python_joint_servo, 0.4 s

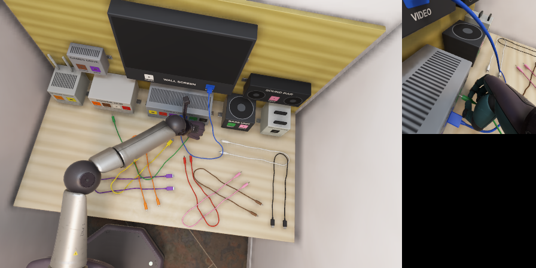R joints -1 75 -56 55 50 43 58, 730 -292 50, 36 23 -90, 1 -97 -24, 0, tips 18 36 106, 18 56 108, 6 45 62, -10 43 56, -22 42 50. Torso joints 621. Base. Camera 310 -265 1158, 33 -6 -94, 12 -99 11
arm.servo_j([-0.014, 1.310, -0.970, 0.961, 0.874, 0.750, 1.015])
arm.gripper.move(0.000)
arm.move_thumb(0.018, 0.036, 0.106)
arm.move_index(0.018, 0.056, 0.108)
arm.move_middle(0.006, 0.045, 0.062)
arm.move_ring(-0.010, 0.043, 0.056)
arm.move_little(-0.022, 0.042, 0.050)
torso.move(0.621)
base.move(0.000, 0.000, 0.000)

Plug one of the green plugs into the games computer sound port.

arm.servo_j([-0.020, 1.293, -0.953, 0.998, 0.901, 0.698, 1.005])
arm.move_thumb(0.020, 0.044, 0.103)
arm.move_index(0.021, 0.048, 0.104)
